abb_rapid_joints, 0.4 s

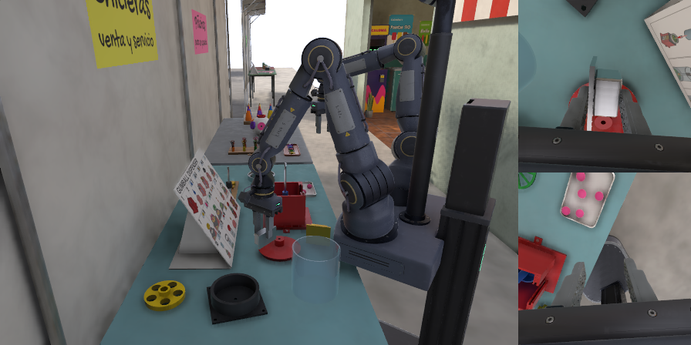R joints -20 11 -18 97 -17 73 32, 420 -261 299, 0 0 -100, -43 -90 0, 45. L joints -29 24 -56 128 3 29 61, 322 308 112, 0 0 -100, 100 -7 0, 34. Torso joints 500. Base. Camera -238 1058 641, 57 -75 -34, -80 -60 -2
T_ROB_R: MoveAbsJ [-19.5,11.2,-18.4,97.3,-17.5,73.2,32.0], vmax, fine, tool0;
T_ROB_R: g_MoveTo 44.6;
T_ROB_L: MoveAbsJ [-29.4,24.2,-55.8,128.2,2.6,29.5,61.1], vmax, fine, tool0;
T_ROB_L: g_MoveTo 34.2;
Set_torso [500.1];
Set_base [0.0,0.0,0.0];

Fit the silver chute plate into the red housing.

T_ROB_L: MoveAbsJ [-44.0,17.2,-60.1,132.7,-8.4,33.4,60.7], vmax, fine, tool0;
T_ROB_L: g_MoveTo 0.0;
